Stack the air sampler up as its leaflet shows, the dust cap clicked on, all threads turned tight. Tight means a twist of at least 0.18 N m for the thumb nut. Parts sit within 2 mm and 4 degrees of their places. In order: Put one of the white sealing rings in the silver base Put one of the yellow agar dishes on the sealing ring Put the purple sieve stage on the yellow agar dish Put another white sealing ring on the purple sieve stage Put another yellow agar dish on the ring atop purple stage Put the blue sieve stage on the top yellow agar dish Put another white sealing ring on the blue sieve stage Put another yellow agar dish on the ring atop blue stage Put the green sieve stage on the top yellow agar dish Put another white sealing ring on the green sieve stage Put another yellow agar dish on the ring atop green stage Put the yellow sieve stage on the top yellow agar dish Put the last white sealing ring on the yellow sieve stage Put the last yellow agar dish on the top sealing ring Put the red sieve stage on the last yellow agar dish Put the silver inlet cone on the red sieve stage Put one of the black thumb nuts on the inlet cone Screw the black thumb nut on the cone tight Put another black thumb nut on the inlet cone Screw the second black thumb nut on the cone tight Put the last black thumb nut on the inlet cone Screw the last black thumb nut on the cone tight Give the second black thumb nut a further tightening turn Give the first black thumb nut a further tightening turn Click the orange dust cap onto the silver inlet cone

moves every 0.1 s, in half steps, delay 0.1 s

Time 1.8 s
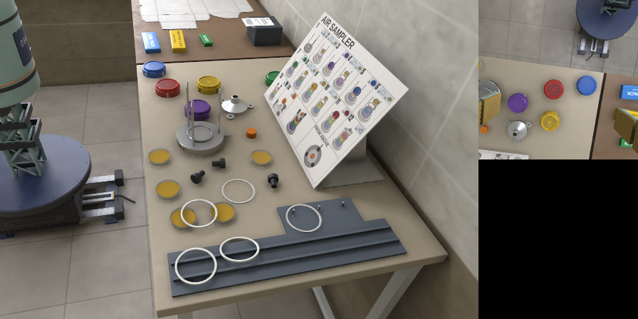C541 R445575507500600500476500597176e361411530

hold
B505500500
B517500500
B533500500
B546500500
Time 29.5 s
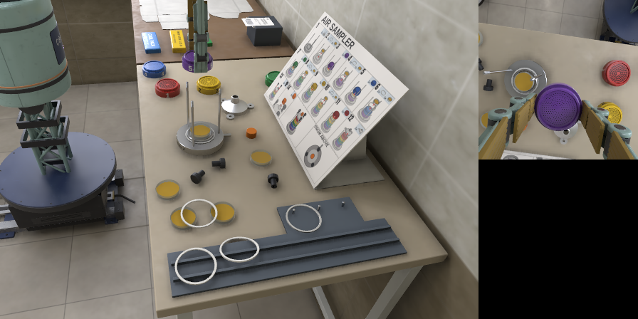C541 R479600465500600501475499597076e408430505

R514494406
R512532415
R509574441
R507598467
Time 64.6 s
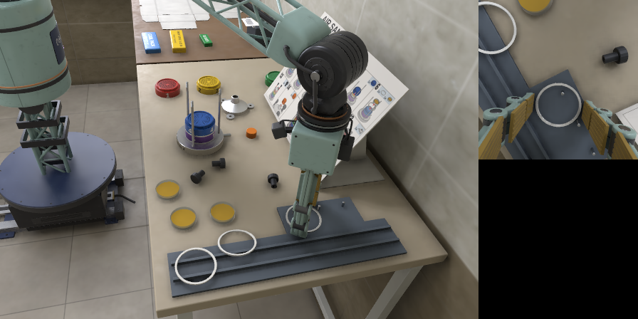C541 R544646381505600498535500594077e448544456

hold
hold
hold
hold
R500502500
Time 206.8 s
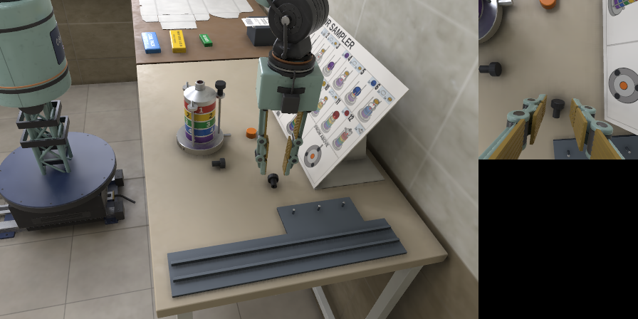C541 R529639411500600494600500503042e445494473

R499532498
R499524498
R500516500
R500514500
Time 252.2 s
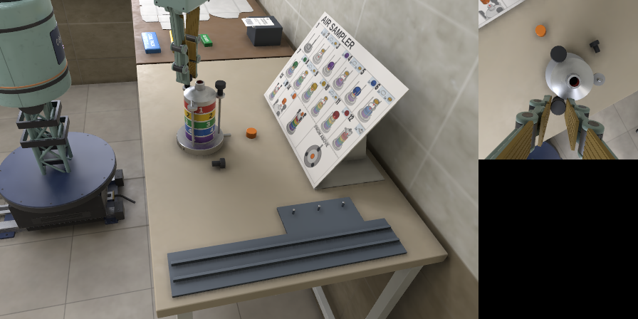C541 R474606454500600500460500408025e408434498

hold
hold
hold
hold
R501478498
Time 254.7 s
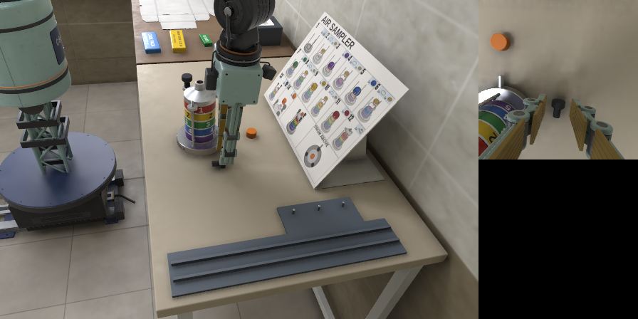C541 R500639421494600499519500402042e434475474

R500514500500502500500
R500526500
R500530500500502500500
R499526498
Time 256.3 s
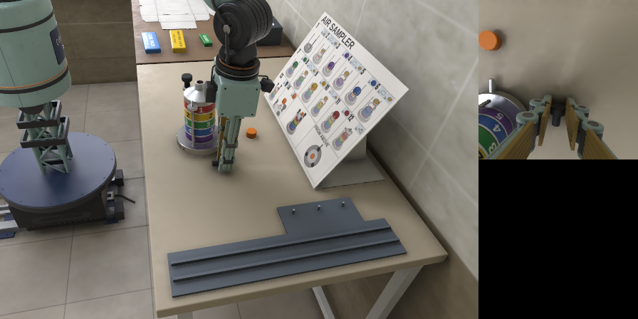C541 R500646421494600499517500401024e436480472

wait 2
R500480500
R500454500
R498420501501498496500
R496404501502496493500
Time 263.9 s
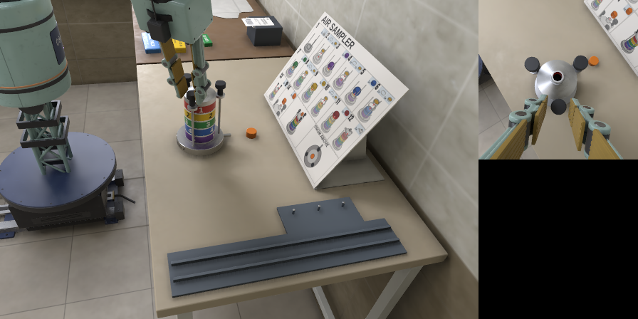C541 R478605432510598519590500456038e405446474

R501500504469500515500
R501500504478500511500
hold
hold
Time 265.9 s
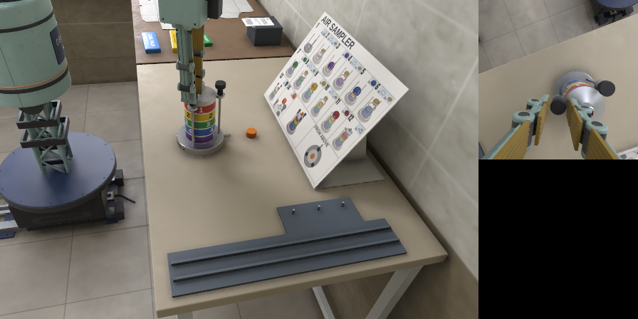C541 R479605433500600500517500598032e410441487

R500500500500414500500
R500500500500414500500
R500500500500414500500
R500500500500414500500
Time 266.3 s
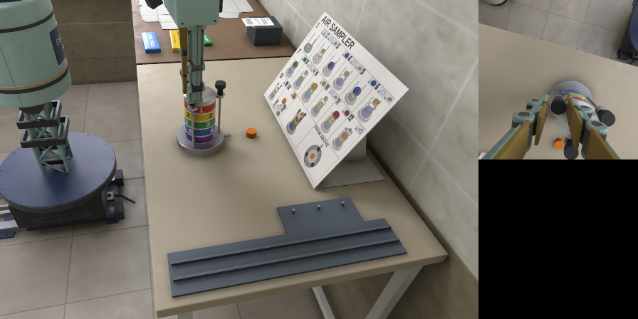C541 R479605433500600500450500586032e410441486

R500500500500414500500
R500500500500416500500
R500500500500416500500
R500500500500414500500
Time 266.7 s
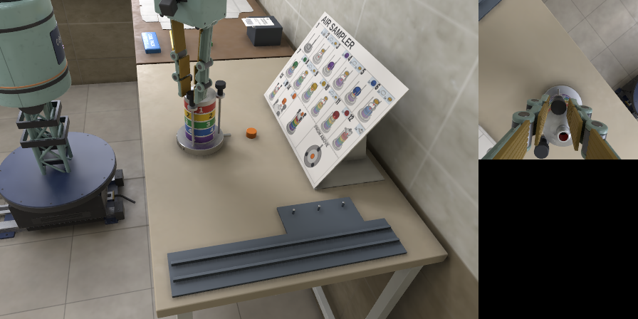C541 R479605433500600500413500549032e410441486

R500500500500414500500
R500500500500414500500
R500500500500414500500
R500500500500414500500
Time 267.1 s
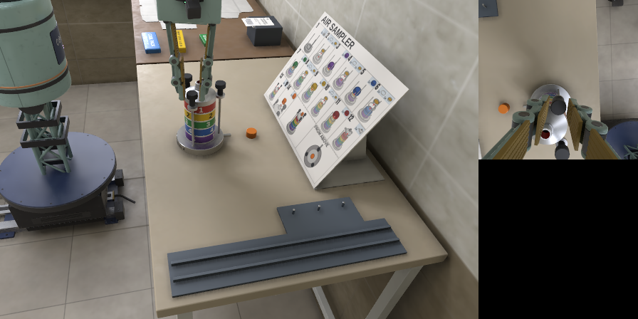C541 R479605433500600500402500481032e410441487

R500500500500416500500
R498500501500420500489
R500500500500450500500
R500500500500480500500
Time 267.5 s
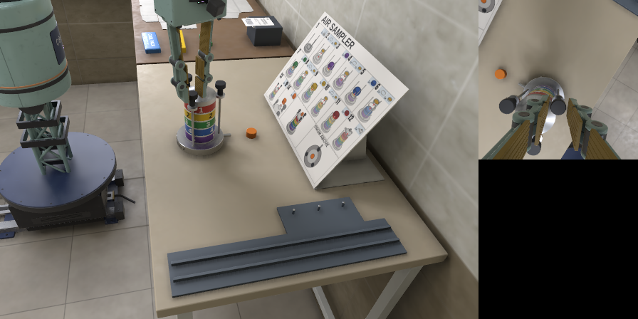C541 R479605433500600500424500434031e410441487

hold
hold
hold
R500500500500506500496
R500502500500534500500
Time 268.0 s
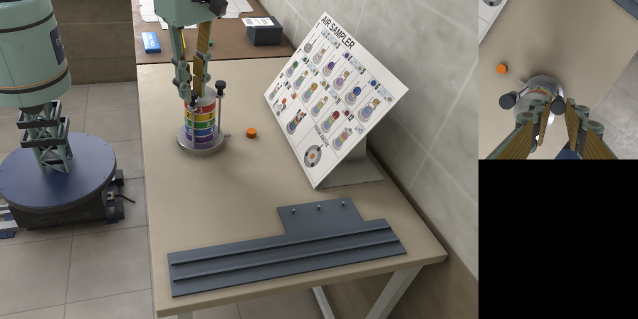C541 R479605433500600500425500433025e410441487

R500502500500564500500
R500502500500582500500
R500502500500584500500
R500502500500584500500
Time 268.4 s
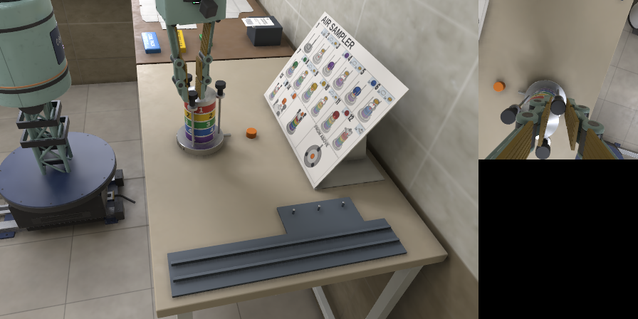C541 R479605433500600500404500473025e410441486

R500502500500584500500
R500502500500584500500
R500502500500584500500
R500502500500584500500
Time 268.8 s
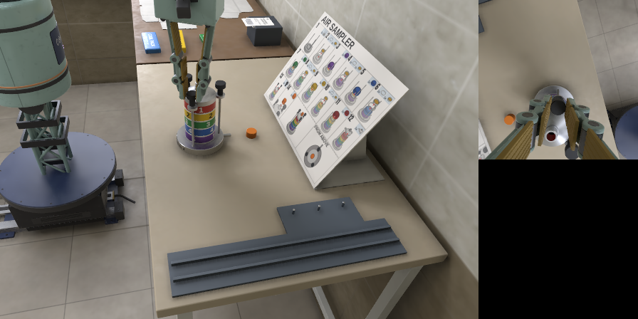C541 R479605433500600500405500533025e410441486

R500502500500584500500
R500502500500584500500
R500502500500584500500
R502502499500584500500
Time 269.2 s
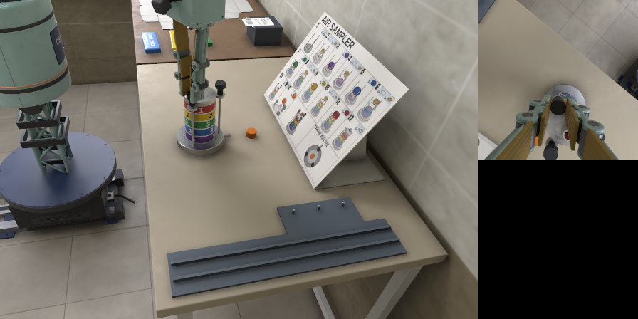C541 R479605433500600500435500576025e410441486

R502502499500584500500
R502502499500582500500
R502502499500582500500
R502502499500584500500
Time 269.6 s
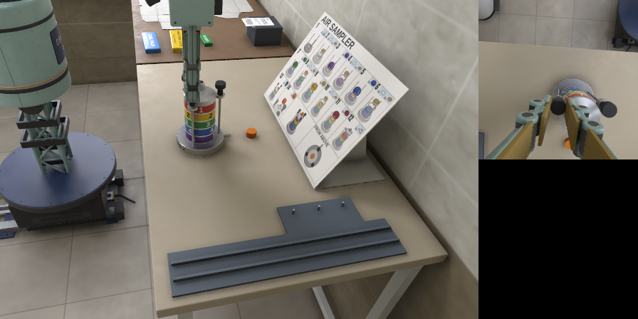C541 R479605433500600500497500600025e410442486

R502502499500584500500
R502502499500584500500
R502502499500584500500
R502502499500584500500
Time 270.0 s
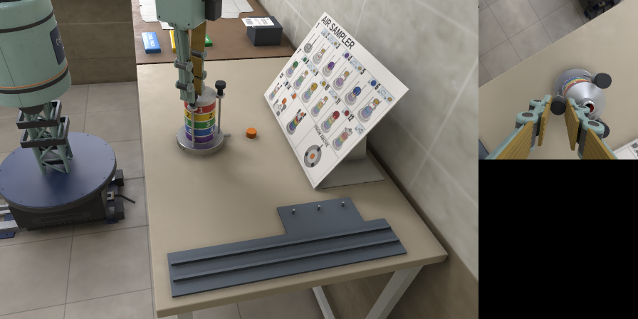C541 R479605433500600500554500584025e410442486

R502502499500584500500
R502502499498584501500
R502502499498584501500
R499502498500584500500
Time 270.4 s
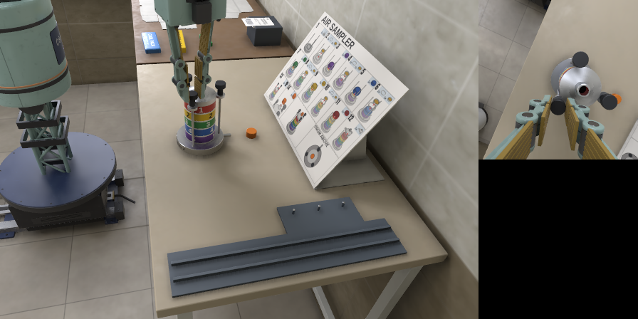C541 R479605433500600500589500545025e410442486

R499500498499584498500
R499500498500584500500
R502500499500582500500
R500500500500584500500
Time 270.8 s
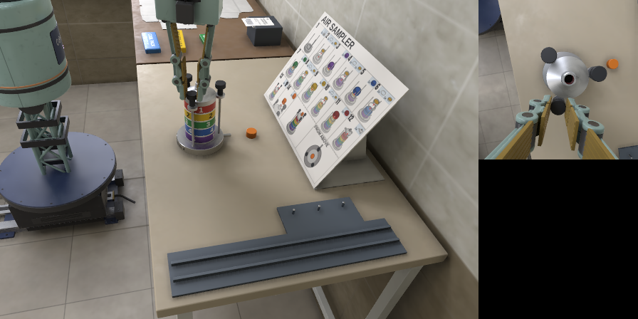C541 R479606433500600500599500486025e410441487

R500502500500584500500
R499502498500584500500
R499500498500584500500
R499500498500584500500
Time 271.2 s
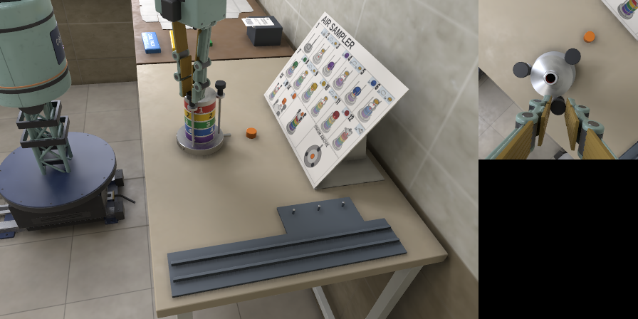C541 R479606433500600500574500432025e410442486

R500500500500584500500
R500500500500584500500
R500500500500582500500
R500500500500584500500
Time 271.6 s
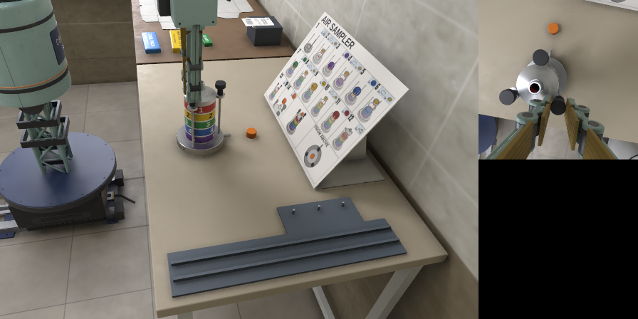C541 R479606433500600500522500402025e410441486

R500500500500584500500
R500502500500582500500
R500500500500556500500
R500500500500524500500
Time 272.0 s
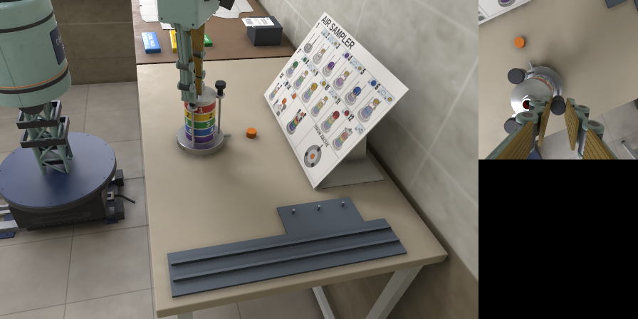C541 R479606433500600500463500407025e410441486

hold
hold
R500500500500500500510
R500500500500500500507
hold
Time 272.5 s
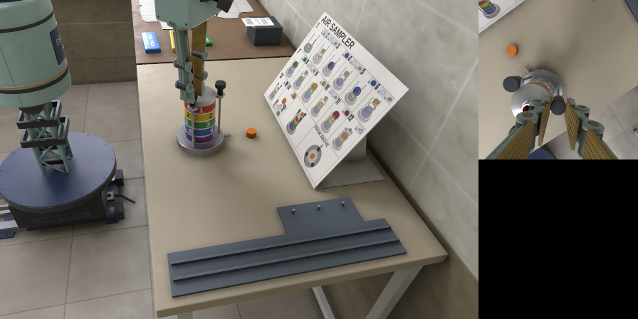C541 R479606433500600500454500411025e410441486

hold
R500500500500488500500
R500500500500456500500
R500500500500428500500
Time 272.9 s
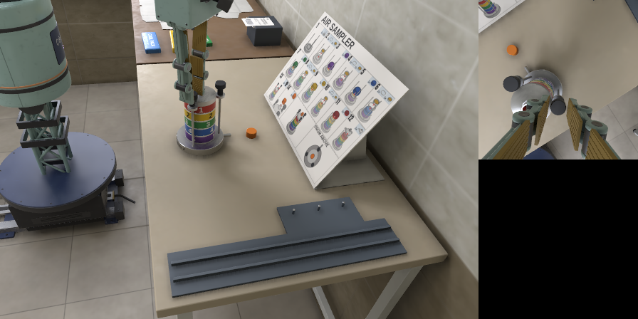C541 R479606433500600500459500409032e410441486

R500500500500418500500
R500500500500416500500
R500500500500416500500
R500502500500416500500
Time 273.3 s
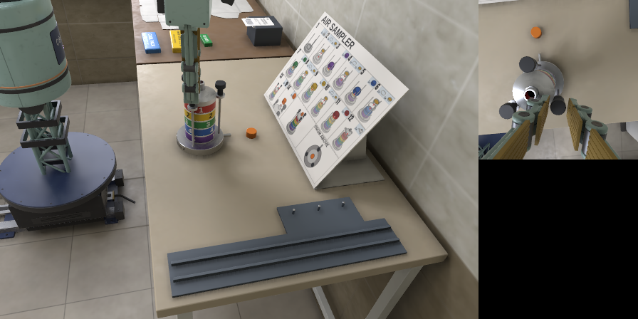C541 R479606433500600500509500400032e410441486

R500502500500416500500
R500500500500416500500
R500498500500416500500
R500500500500416500500
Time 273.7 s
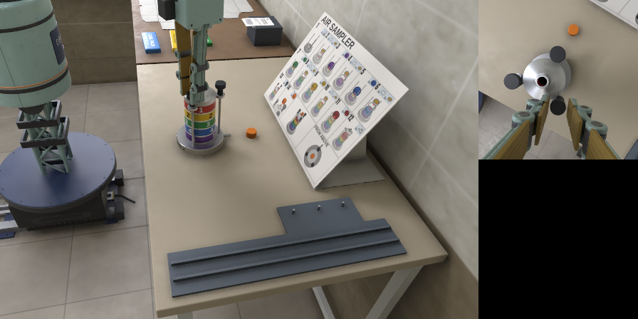C541 R479606433500600500564500424032e410442486

R500500500500416500500
R500500500500418500500
R500500500500418500500
R500500500500416500500
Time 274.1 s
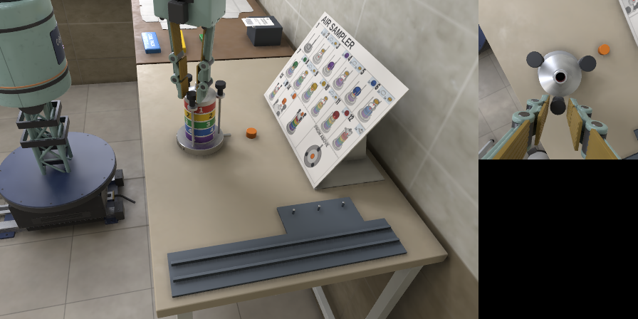C541 R479606433500600500598500481032e410442486

R500500500500416500500
R500500500500416500500
R500500500500416500500
R500500500500416500500
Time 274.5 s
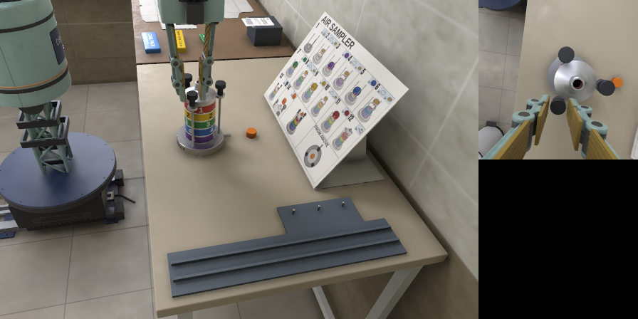C541 R479606433500600500592500540032e410442486

R500500500500416500500
R500500500500418500500
R500500500500418500500
R500500500500416500500
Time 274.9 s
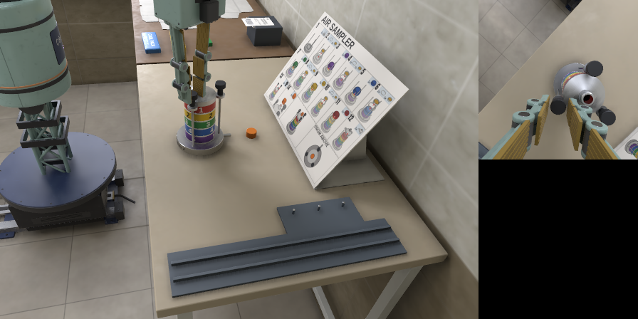C541 R479606433500600500553500585032e410442486

R500500500500416500500
R500500500500416500500
R500500500500416500500
R500500500500416500500
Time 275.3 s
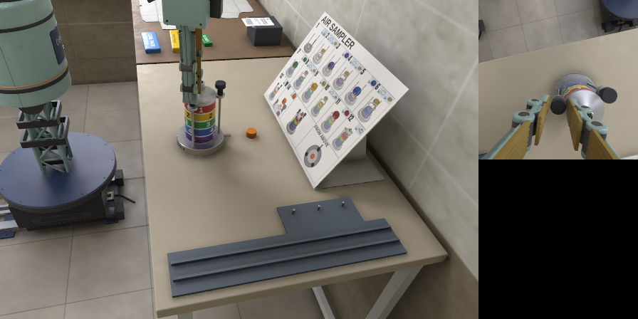C541 R479606433500600500495500600032e410442486

R500502500500416500500
R500500500500416500500
R500500500500416500500
R500500500500416500500
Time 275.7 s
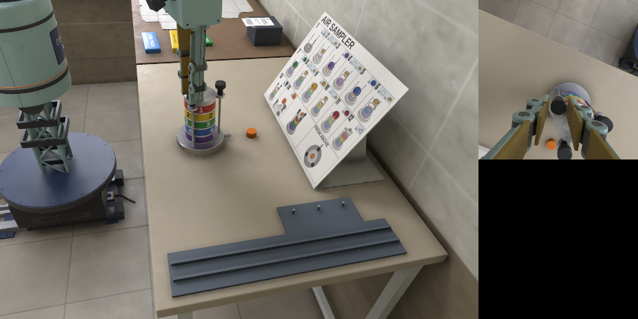C541 R479606433500600500439500579032e411442486

R500500500500418500500
R500500500500418500500
R500500500500416500500
R500500500500416500500
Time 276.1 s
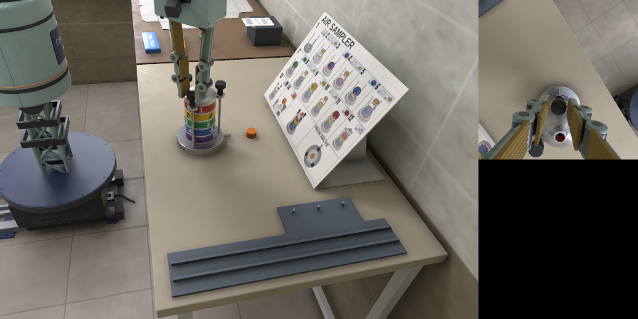C541 R479606433500600500405500531032e411442487

R500500500500416500500
R500500500500416500500
R500500500500416500500
R500500500500416500500
